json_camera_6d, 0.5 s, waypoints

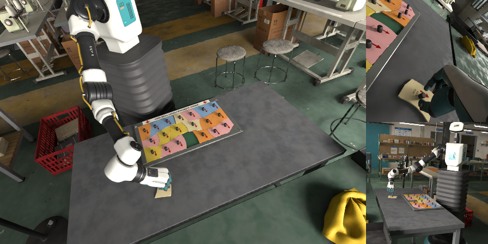R -81 248 761, 13 68 72, 98 -20 2, 11, tips 15 28 124, 15 65 126, 7 44 74, -10 40 66, -22 39 60. Base. Camera 737, -13 -68 -72
{"arm": {"position": [-0.081, 0.248, 0.761], "rotation": [-0.160, -0.707, 0.689, 0.979, -0.203, 0.019], "gripper": 0.011, "thumb": [0.015, 0.028, 0.124], "index": [0.015, 0.065, 0.126], "middle": [0.007, 0.044, 0.074], "ring": [-0.010, 0.040, 0.066], "little": [-0.022, 0.039, 0.060]}, "base": [0.000, 0.000, 0.000]}

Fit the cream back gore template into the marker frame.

{"arm": {"position": [-0.080, 0.252, 0.766], "rotation": [-0.161, -0.705, 0.691, 0.979, -0.204, 0.020], "gripper": 0.000, "thumb": [0.015, 0.037, 0.124], "index": [0.016, 0.054, 0.126], "middle": [0.007, 0.044, 0.075], "ring": [-0.010, 0.040, 0.066], "little": [-0.021, 0.039, 0.060]}, "base": [0.000, 0.000, 0.000]}
